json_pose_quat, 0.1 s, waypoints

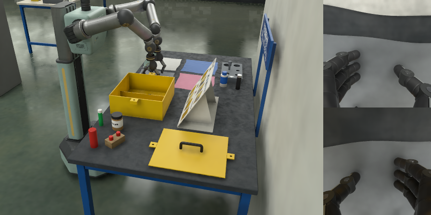R 496 -24 21, 0 -1 -100, -100 5 0, 59, tips 0 -39 145, 23 37 146, 0 37 146, -23 37 146. L 508 130 25, 0 1 -100, 100 -5 0, 59, tips 0 39 145, 23 -37 146, 0 -37 146, -23 -37 146. Base. Camera 969 -1943 912, -17 85 -49, 98 21 1
{"right": {"position": [0.496, -0.024, 0.021], "rotation": [0.004, 0.690, -0.724, 0.001], "gripper": 0.059, "thumb": [0.000, -0.039, 0.145], "index": [0.023, 0.037, 0.146], "middle": [0.000, 0.037, 0.146], "ring": [-0.023, 0.037, 0.146]}, "left": {"position": [0.508, 0.130, 0.025], "rotation": [0.000, -0.726, -0.688, -0.003], "gripper": 0.059, "thumb": [0.000, 0.039, 0.145], "index": [0.023, -0.037, 0.146], "middle": [0.000, -0.037, 0.146], "ring": [-0.023, -0.037, 0.146]}, "base": [0.000, 0.000, 0.000]}

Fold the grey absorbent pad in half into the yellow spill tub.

{"right": {"position": [0.495, -0.024, 0.015], "rotation": [0.003, 0.691, -0.723, -0.002], "gripper": 0.060, "thumb": [0.000, -0.040, 0.145], "index": [0.023, 0.039, 0.147], "middle": [0.000, 0.039, 0.147], "ring": [-0.023, 0.039, 0.147]}, "left": {"position": [0.508, 0.131, 0.017], "rotation": [0.001, -0.726, -0.688, -0.004], "index": [0.023, -0.037, 0.147], "middle": [0.000, -0.037, 0.147], "ring": [-0.023, -0.037, 0.147]}}
